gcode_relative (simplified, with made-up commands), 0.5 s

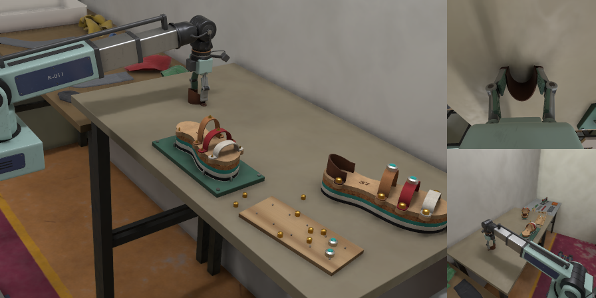R 719 -66 27, 0 0 -100, -8 -100 0, 56. Base. Camera -331 -1505 795, 56 68 -48, 80 -60 7

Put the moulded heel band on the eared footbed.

G91 G1 X-20.6 Y-25.0 Z21.2 A0.0 B0.0 C-7.9 S47.8
